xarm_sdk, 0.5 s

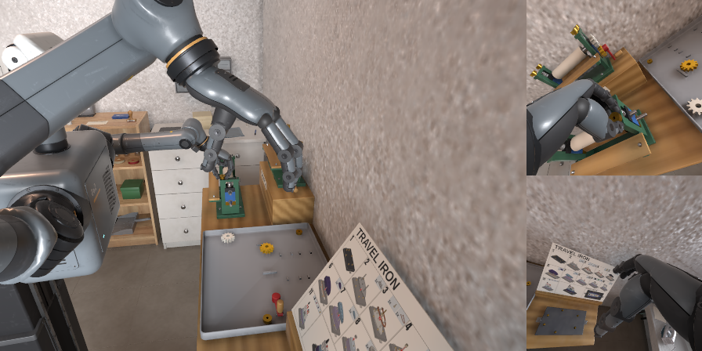R 412 -331 589, 0 0 -100, 91 -42 0, 96, tips 17 -13 122, 29 106 123, 6 107 125, -18 107 121. L 445 457 196, 0 0 -100, -100 -3 0, 16, tips 17 -30 123, 25 -62 124, 6 -63 124, -13 -40 60. Base. Camera 340 -730 775, 20 88 -44, 97 -22 1
right.set_servo_cartesian([412.1, -331.4, 589.1, -179.8, -0.1, 64.9])
right.set_gripper_position(850)
right.move_thumb(16.8, -12.7, 121.9)
right.move_index(29.1, 106.0, 123.5)
right.move_middle(5.6, 107.0, 124.6)
right.move_ring(-18.0, 106.8, 121.1)
left.set_servo_cartesian([445.5, 457.1, 196.0, 179.8, 0.1, -88.3])
left.set_gripper_position(140)
left.move_thumb(17.4, -30.4, 122.7)
left.move_index(24.9, -62.2, 124.2)
left.move_middle(5.6, -63.1, 123.7)
left.move_ring(-13.3, -40.2, 59.6)
base.move(0.0, 0.0, 0.0)

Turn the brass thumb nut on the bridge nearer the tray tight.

right.set_servo_cartesian([412.5, -331.0, 589.0, -179.8, -0.1, 65.0])
left.set_servo_cartesian([445.6, 458.7, 195.9, 179.9, -0.4, -152.4])
left.set_gripper_position(10)
left.move_thumb(19.8, -56.5, 112.8)
left.move_index(23.9, -47.1, 118.7)
left.move_middle(5.6, -49.9, 118.0)
left.move_ring(-13.3, -41.6, 57.0)
